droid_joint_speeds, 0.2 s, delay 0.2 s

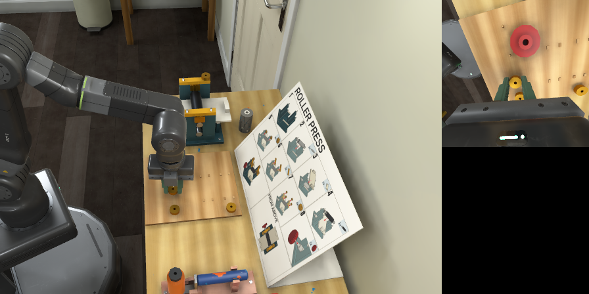R joints 30 26 82 0 73 -89, 435 -291 38, 0 0 -100, 86 -52 -1, 25. Torso joints 227. Base. Camera 198 -833 937, 37 52 -77, 85 -52 5

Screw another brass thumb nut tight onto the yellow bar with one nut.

[-0.31, -0.13, -0.26, -0.02, 0.37, -0.53, 1.00, 0.000, 0.000, 0.000, 0.00]
